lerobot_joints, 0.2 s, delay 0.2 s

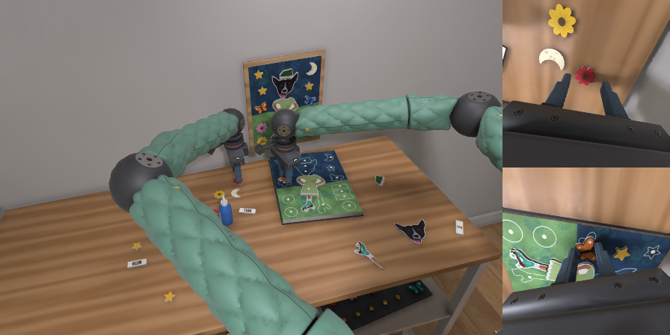R joints 94 14 -99 80 -85 82 -35, 861 92 52, 0 0 -100, 98 17 0, 29. L joints 106 31 -122 75 110 -71 -57, 953 238 39, 0 0 -100, 100 -7 0, 51. Torso joints 553. Base. Camera 5 417 835, 76 -19 -63, -29 -96 -7
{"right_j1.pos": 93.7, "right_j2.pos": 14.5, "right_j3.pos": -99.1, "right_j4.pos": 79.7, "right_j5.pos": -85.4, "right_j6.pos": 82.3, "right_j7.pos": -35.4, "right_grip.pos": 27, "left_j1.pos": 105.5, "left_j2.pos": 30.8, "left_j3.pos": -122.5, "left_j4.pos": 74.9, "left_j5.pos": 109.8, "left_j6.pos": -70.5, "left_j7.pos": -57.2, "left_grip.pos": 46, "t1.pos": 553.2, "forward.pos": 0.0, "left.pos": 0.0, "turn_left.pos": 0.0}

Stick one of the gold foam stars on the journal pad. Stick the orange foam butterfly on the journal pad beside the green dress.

{"right_j1.pos": 93.5, "right_j2.pos": 14.3, "right_j3.pos": -99.3, "right_j4.pos": 78.9, "right_j5.pos": -85.8, "right_j6.pos": 82.1, "right_j7.pos": -34.4, "right_grip.pos": 22, "left_j1.pos": 105.3, "left_j2.pos": 30.9, "left_j3.pos": -122.6, "left_j4.pos": 75.0, "left_j5.pos": 109.4, "left_j6.pos": -70.0, "left_j7.pos": -56.7, "left_grip.pos": 46, "t1.pos": 553.2, "forward.pos": 0.0, "left.pos": 0.0, "turn_left.pos": 0.0}
